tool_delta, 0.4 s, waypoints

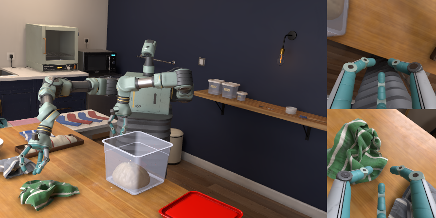R -476 621 1231, -7 80 -60, -88 24 42, 47, tips 0 -32 146, 27 16 146, -27 15 146. L -174 548 1571, -6 100 -5, -99 -7 -10, 34, tips 0 25 147, 22 -12 147, -22 -13 146. Base. Camera 1579, 2 25 97, 100 -9 0

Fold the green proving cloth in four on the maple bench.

R495500494500500500509t500496500i504502500m496503500 L500500500500500499499t500499500i499500500m501500500 B500500500
